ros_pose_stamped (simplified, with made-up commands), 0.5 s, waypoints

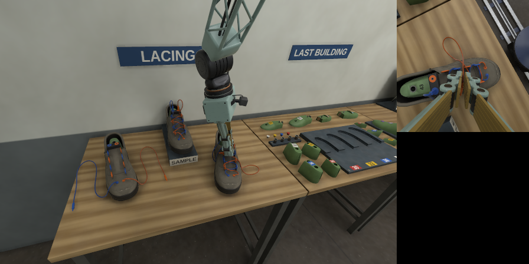R 789 -105 132, -10 -23 -97, -82 58 -6, 5. Camera 305 176 585, 79 -25 -56, -28 -96 3
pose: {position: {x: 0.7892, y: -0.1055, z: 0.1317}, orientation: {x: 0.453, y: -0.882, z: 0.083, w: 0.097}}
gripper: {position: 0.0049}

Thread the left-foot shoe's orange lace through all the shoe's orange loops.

pose: {position: {x: 0.7891, y: -0.1061, z: 0.1298}, orientation: {x: 0.455, y: -0.887, z: 0.059, w: 0.057}}
gripper: {position: 0.0199}
